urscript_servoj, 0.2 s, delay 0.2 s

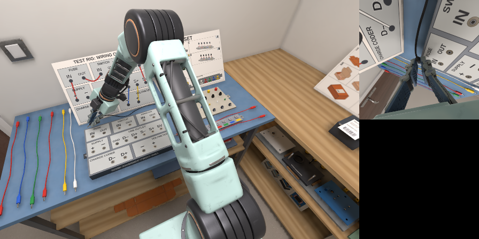R joints 0 49 13 90 45 31 30, 632 251 79, 21 56 -80, -80 -37 -47, 10. Torso joints 369. Base. Camera -8 103 683, 61 -27 -75, -41 -91 0
servoj([-0.0078, 0.8515, 0.2355, 1.5675, 0.7864, 0.5493, 0.5236])
rq_move(236)
set_torso([0.369])
set_base([0.000, 0.000, 0.0000])

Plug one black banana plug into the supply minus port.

servoj([-0.1294, 0.6120, 0.1995, 1.9078, 0.6239, 0.1991, 0.2964])
rq_move(255)
